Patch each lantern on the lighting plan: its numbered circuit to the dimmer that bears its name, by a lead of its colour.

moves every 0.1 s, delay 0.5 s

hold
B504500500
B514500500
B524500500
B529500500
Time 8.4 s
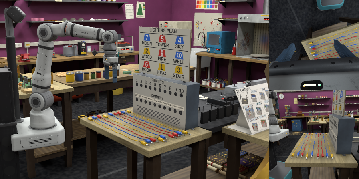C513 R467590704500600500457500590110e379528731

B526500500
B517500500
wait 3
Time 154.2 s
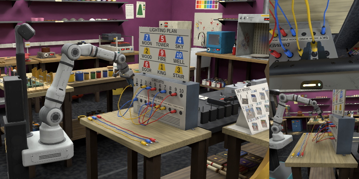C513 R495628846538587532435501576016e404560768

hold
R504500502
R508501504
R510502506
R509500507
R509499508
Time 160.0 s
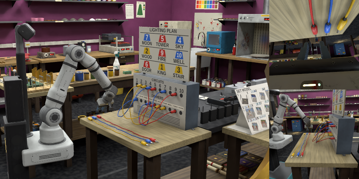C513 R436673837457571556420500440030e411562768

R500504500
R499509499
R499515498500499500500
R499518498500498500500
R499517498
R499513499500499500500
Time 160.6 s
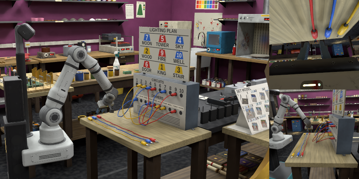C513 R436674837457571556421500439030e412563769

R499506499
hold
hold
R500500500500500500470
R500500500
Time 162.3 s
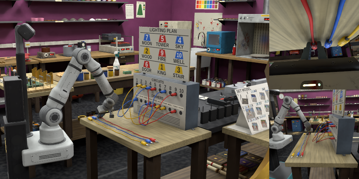C513 R435681836457571556421500439016e415565771

R509458497500519500500
R517459497500519500500
R524459497500519500500
R531459498500519500500
R536460498500519500500
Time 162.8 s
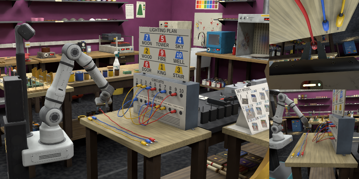C513 R436664835472571565408500460016e398556758

R540461498500519500500
R543462498500520500500
R544465498500520500500
R544470499500520500500
R542479501500519500500
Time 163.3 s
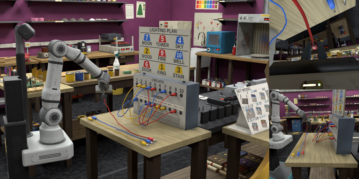C513 R447643834495571570400500493016e385552749

R540489504500519499500
R536503506500520499500
R533517509500520500500
R527532511500518500500
R522544513500516499500
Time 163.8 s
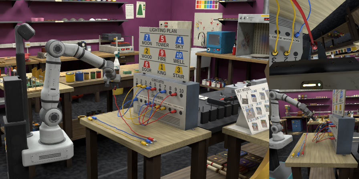C513 R467627833517571568403499524016e384552748

R517551513500515499500
R515550513500514500500
R513540511500512500500
R510528509500509500500
R508521507500507500500
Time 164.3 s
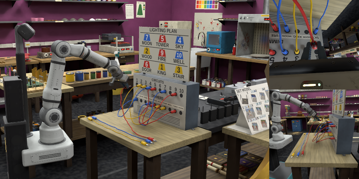C513 R486633838540571558418500557016e395555756

R508515506500506500500
R508511506500505500500
R506505505500504500500
hold
hold
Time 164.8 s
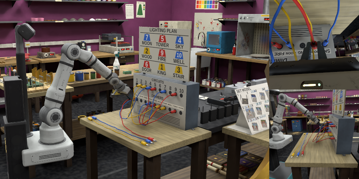C513 R493653844552571548432500573016e405560767

hold
R504502504499502499500
R508504508500502499500
R509504509500502499500
R509501507
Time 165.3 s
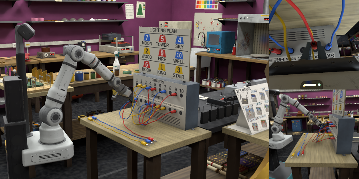C513 R496657846554571546436499577016e408562770

R509499507
R511500509
R513500510
R514500511
R518498513
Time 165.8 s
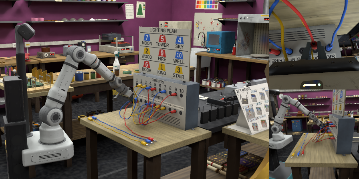C513 R499658849555570544438500578016e410564773

R521499515
R519499514
R513500509
R504500503
R499500499
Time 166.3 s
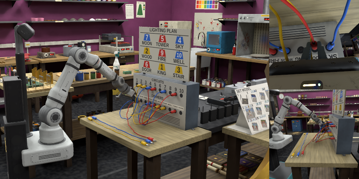C513 R503658852555572543438500578016e414566776

R498500498
hold
hold
R498500498499500500510
hold
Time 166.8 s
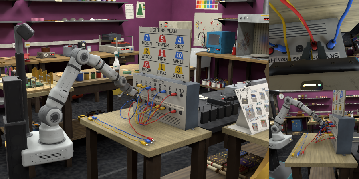C513 R505658854555571544438500578016e414567777

hold
hold
R500500500500500501500
R496496498
R492490494
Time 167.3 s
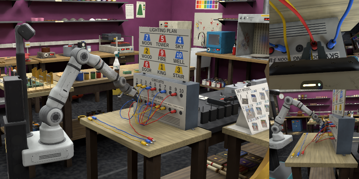C513 R505658854556570545438500578018e414567777

R486482490
R481475486
R475469481499501500500
R473462479499502500500
R475456478499505501500
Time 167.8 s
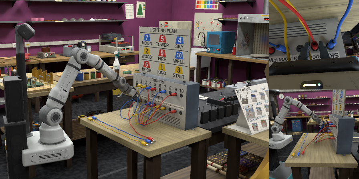C513 R504657853556570545438500578026e412565775

R480454478499508502500
R489457476499513502500
R497462471499517502500
R506474461498519503500
R511486451498519503500
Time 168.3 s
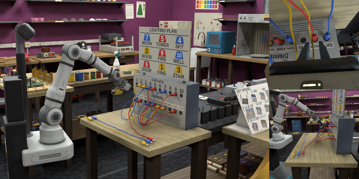C513 R493642844557570543439500579026e397556763

R515495445499519503500
R516499444499518503500
R517504443499518503500
R517507443499518503500
R517510444499518503500
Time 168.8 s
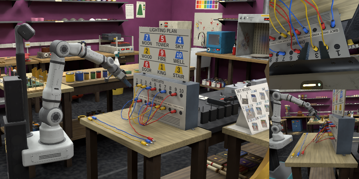C513 R490623828563574526462500593026e388553753

R516512445500518503500
R516516445500518503500
R516518446500518503500
R516521448500519503500
R516524449500519503500
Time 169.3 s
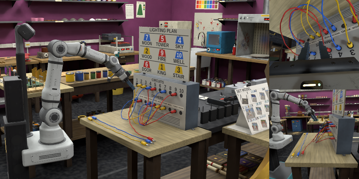C513 R498624802564577506490500600026e387553750

R515526450500519503500
R515528451501519503500
R515530453501520503500
R514531454501520503500
R513533455501519502500
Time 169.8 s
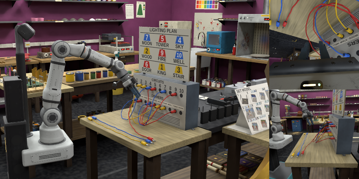C513 R508633772557581485526500597026e395554749

R513534456502519502500
R513535459502519502500
R512537463501518502500
R508536474501515501500
R504534485501511500500
